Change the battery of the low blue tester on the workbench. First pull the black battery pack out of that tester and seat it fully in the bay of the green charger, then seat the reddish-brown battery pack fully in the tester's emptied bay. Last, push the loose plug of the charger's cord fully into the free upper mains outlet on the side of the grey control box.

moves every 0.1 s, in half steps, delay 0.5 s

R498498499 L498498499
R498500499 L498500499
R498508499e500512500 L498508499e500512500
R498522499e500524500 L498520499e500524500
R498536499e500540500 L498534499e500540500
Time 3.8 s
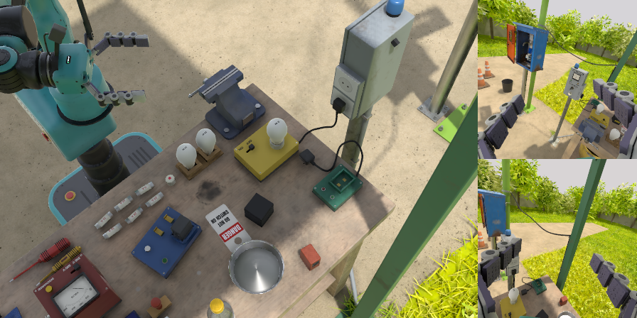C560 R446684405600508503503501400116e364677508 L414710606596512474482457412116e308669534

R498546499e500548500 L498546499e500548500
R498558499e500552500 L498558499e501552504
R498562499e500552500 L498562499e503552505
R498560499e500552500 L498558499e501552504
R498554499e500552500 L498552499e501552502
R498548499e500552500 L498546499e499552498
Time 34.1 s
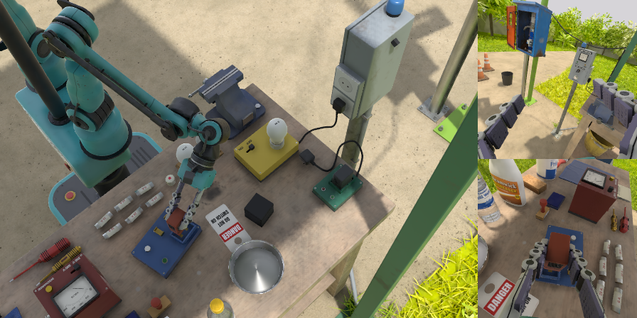C560 R440818385457564436417500556033e390722463 L415760606596512474482457412116e308719534

R496516501
R498510501
hold
hold
hold
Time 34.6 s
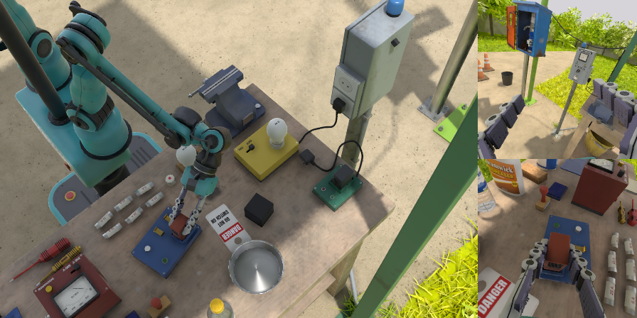C560 R440826385457564437417500556033e396724460 L415760606596512474482457412116e308719534

R498502501499500498523
R496500501
R498498501
R498494501
R498482501
R499470504
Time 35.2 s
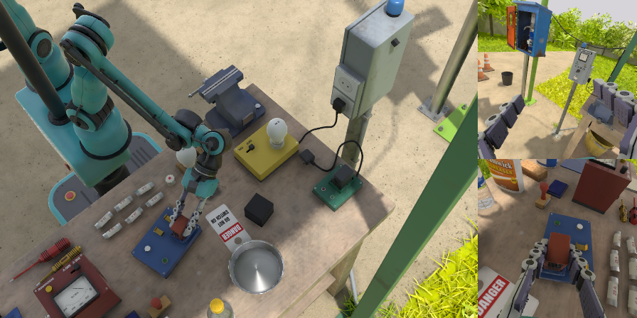C560 R440827385457564437417500556033e397724460 L414760606596512474481457412116e308719534

R504448509
R515428517502498499500
R532410529513490501500
R552402542526478504503
R577404558538462504500
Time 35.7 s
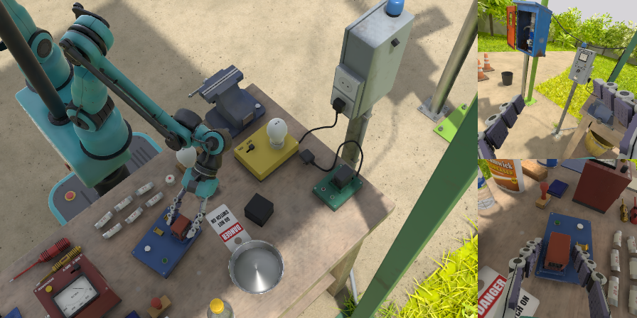C560 R441826386457564437417500556056e395724461 L415760606596512474482457412116e308719534

R599410569542450503500
R616422579542446503500
R626432585538446502500
R633442589535448501500
R636450593533448500500
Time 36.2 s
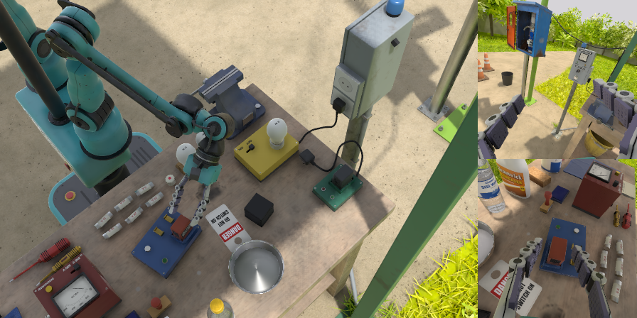C560 R447810391461570440414495550058e385721466 L415760606596512474482457412116e308719534

R638460594531450500500
R638470594531452498500
R643484595531452498500
R641498595531452498500
R638518592530452496500
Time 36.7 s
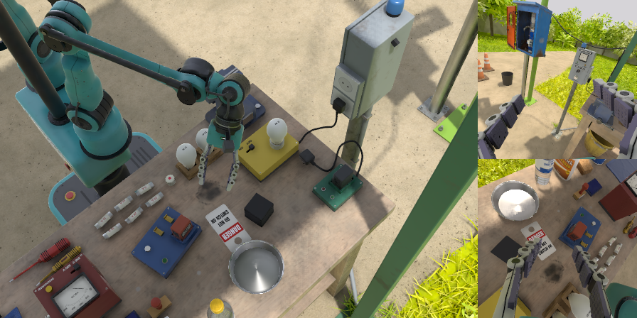C560 R473796408480585451402483512059e386721468 L415760606596512474482457412116e308719534

R633540589532454496500
R620568580533456493500
R605592570531460494500
R582608551529466490500
R557610537523474492500
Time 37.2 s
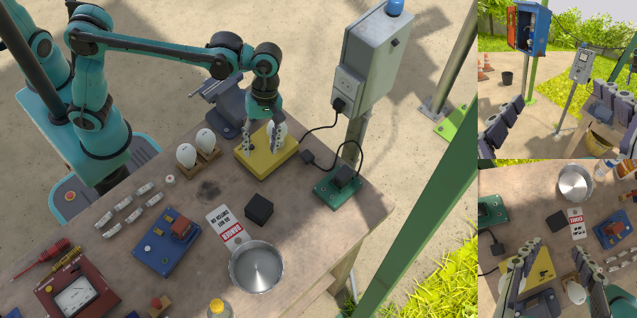C560 R502791427494594466405484474059e403726467 L415760606596512474482457412116e308719533

R534590520
R515564511
R505534505
hold
hold
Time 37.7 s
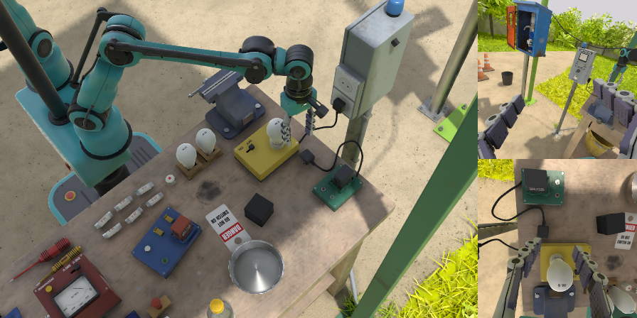C560 R526811443505599488417497444059e418734466 L415760606596512474482457412116e308719533

hold
R498502499
R499510498499500498500
R501522496497498497500
R503534495495498495500
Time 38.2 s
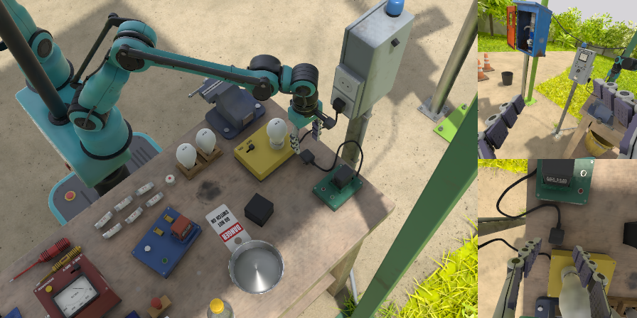C560 R529820444506599491419500442059e421736465 L415760606596512474482457412116e308719533

R503544495495498495500
R503552495495498495500
R501552496
R501548498497500497500
R499536498
R499522498
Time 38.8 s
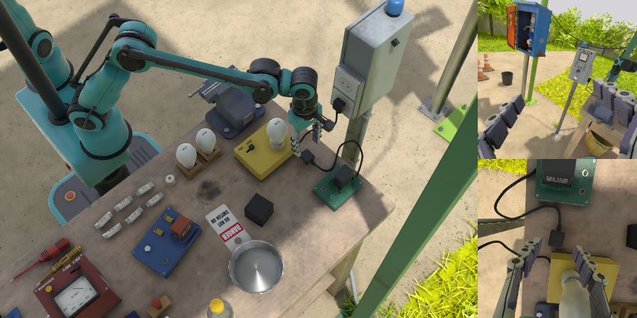C560 R529825443508599489419500441059e422736465 L415760606596512474482457412116e308719533

R498510499
hold
hold
R498496501500500500461
hold
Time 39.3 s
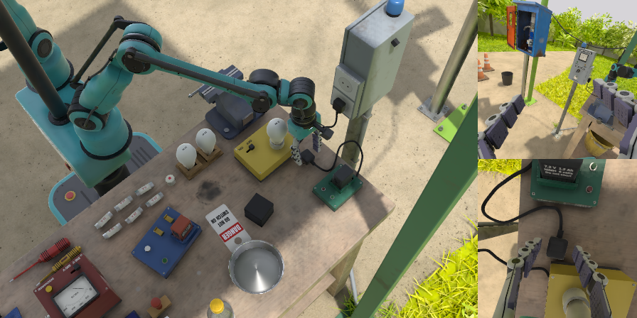C560 R530835443510599487419501441059e424738465 L415760606596512474482457412116e308719533

hold
hold
hold
hold
hold
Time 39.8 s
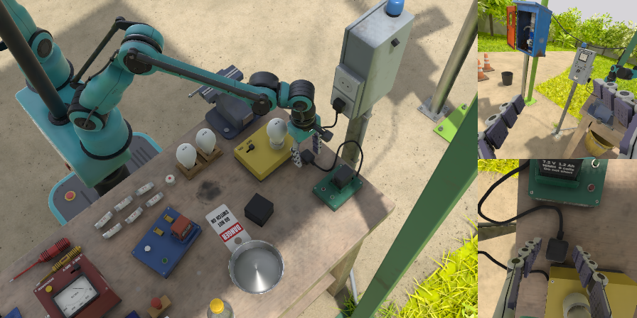C560 R530836443510599487419501441058e425739465 L415760606596512474482457412116e308719533

hold
R496488501
R496478501
R498458501
R499440502504502499500
R500422508523518492500
R501412512545538482500
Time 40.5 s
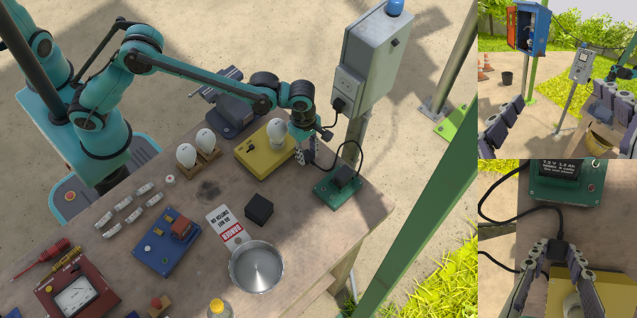C560 R530836443510599487419501441034e425739465 L415760606596512474482457412116e308719533

R502410516558550478500
R505410519562550477500
R507414525563548479500
R510416529561546480500
R510420530563546481500
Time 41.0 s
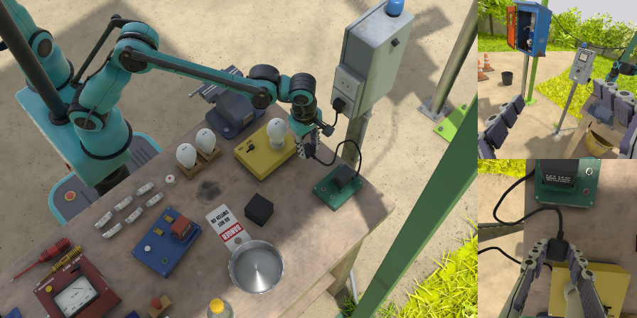C560 R531823444515599500413513452034e420735464 L415760606596512474481457412116e308719533

R510424530563546481500
R510428530564544483500
R510434530566542485500
R510440530567540487500
R512448530569538486500
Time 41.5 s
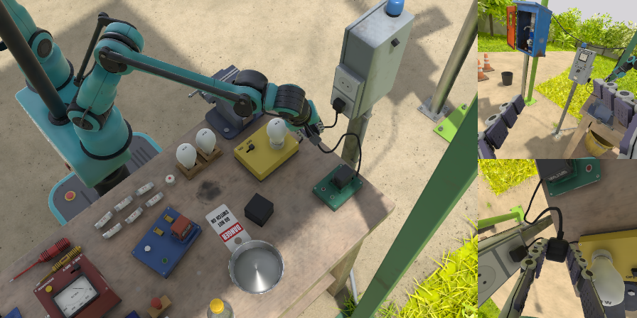C560 R533807449532590531407536492034e412731460 L415760606596512474481457412116e308719533

R510456529569534488500
R509464527572532490500
R507476525572528491500
R505486519572526491500
R504496515573522493500
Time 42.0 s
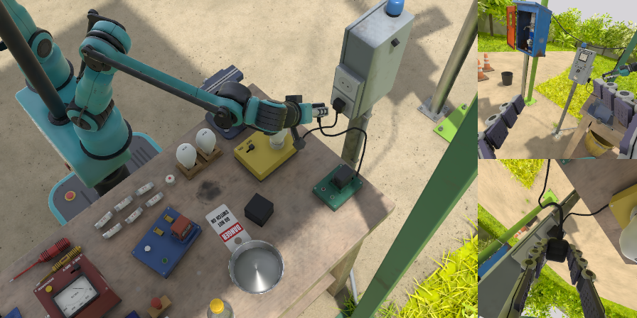C560 R536794456556561556417537542034e405728459 L415760606596512474481457412116e308719534

R503502512567518495500
R500506508547512496500
R499508504
hold
hold
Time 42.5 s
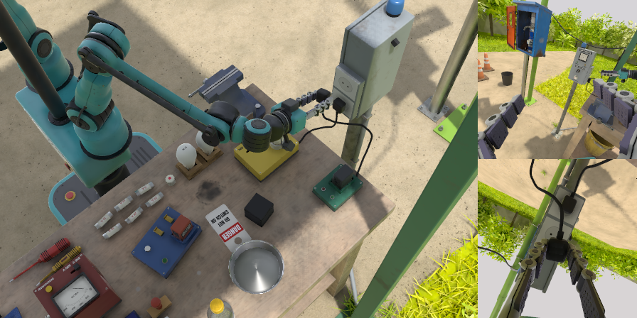C560 R538791460570527565430514570034e407729456 L415760606596512474482457412116e308719533

R496496501500500500500
hold
R496496501
hold
hold
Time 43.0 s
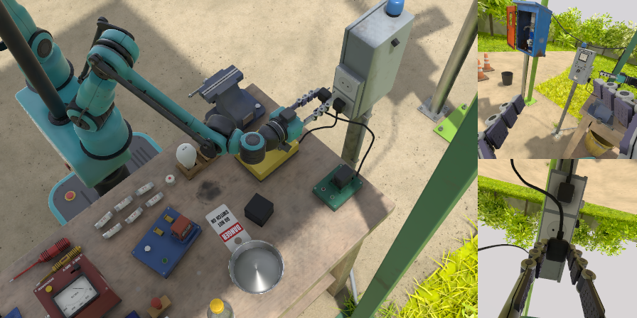C560 R538793461574513566434500575034e411731455 L415760606596512474482457412116e308719533

R503500503
R508504508
R519512516
R527518524501500498500
R535520530
R537518532
R532512527
R520504522
R509498512
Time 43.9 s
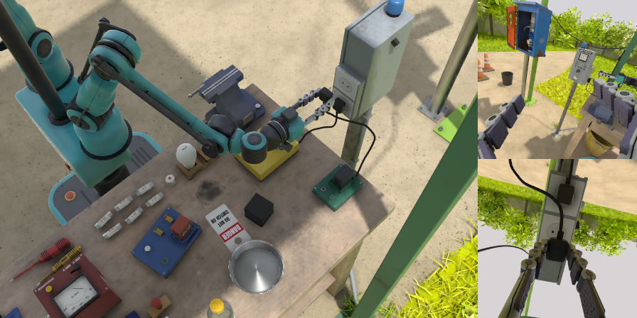C560 R541794463574513566434500575034e413733455 L415760606596512474482457412116e308719533

R502496506
hold
hold
R501496502
R503494505
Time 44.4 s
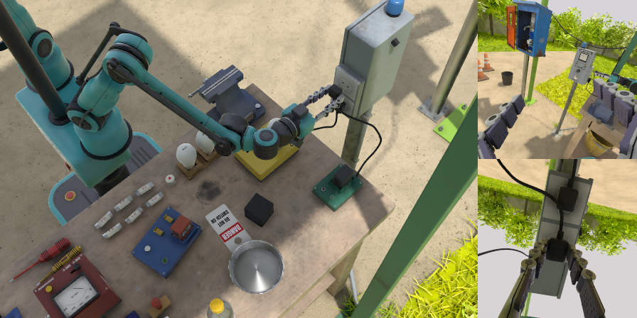C560 R548798469574512566434501575034e419736455 L415760606596512474482457412116e308719533

R507494511
R509494512
R509496512
R512494515
R510494516
R515494519
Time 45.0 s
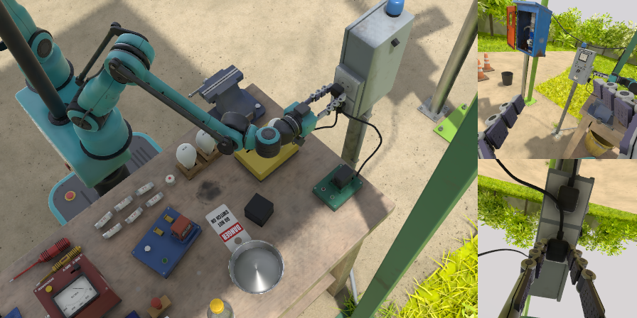C560 R549798470574512566434501575034e419736456 L415760606596512474482457412116e308719533

R516494521
R516494521
R515494519 L498498501
R518496522
R521496524
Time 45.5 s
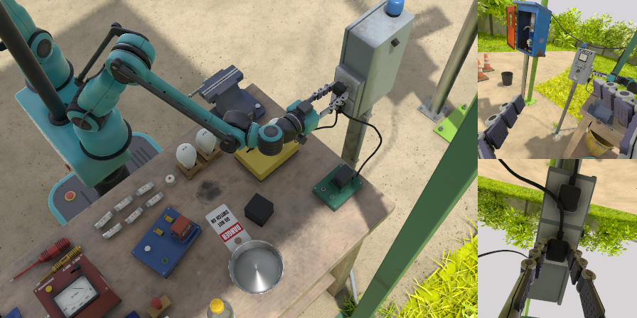C560 R551798471574513566434500575034e420737456 L414760606596512474481457412116e308719534

R521496524
R521496525
R523496525
R524496527
R524496527
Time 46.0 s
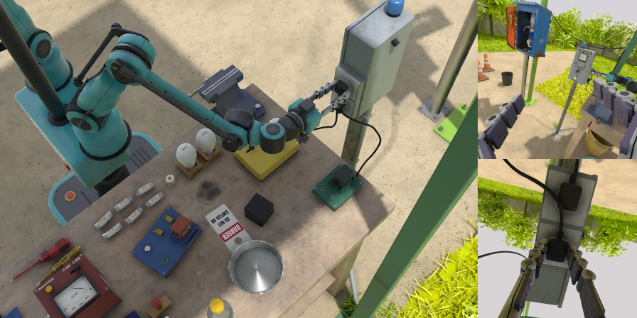C560 R552798472574513566434500575034e421737457 L414760605596512474481457412116e308719534

R524496527
R524496527
R524496527
hold
hold
R504498509501500498500
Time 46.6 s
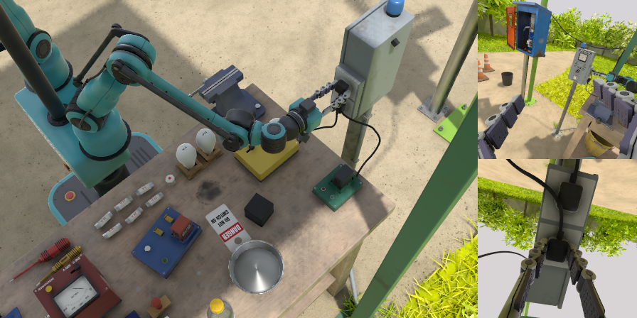C560 R552798472574513566433500575034e421737457 L414760605596512474481457412116e308719534

R507498513501500498523
R505496511
R503496510
R500498508 L499498502
R497496505
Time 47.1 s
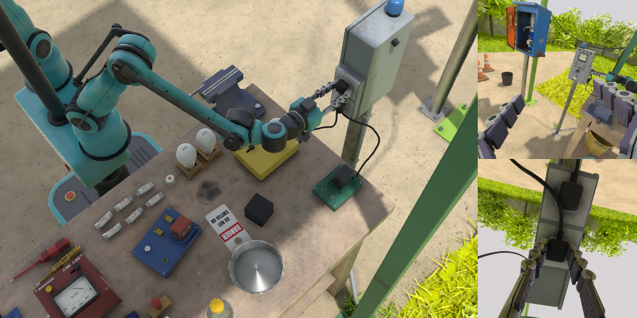C560 R552798472574514566434500575034e421737457 L414760606596512474482457412116e308719534

R492496500501500496500
R485492489
R468484473501500498500
R457474462
R448460458
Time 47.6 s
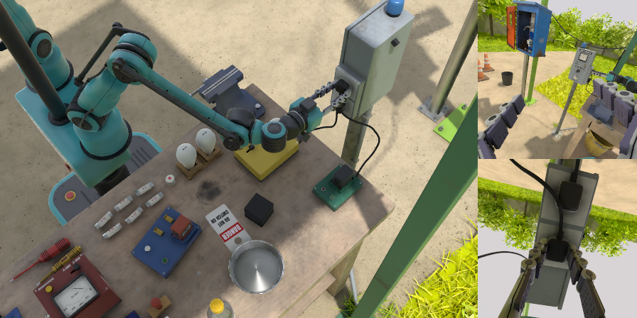C560 R553798473574513566433500575048e421737457 L415760606596512474482457412116e308719534

R445448456
R451440461
R461440469
R474448480
R484460488
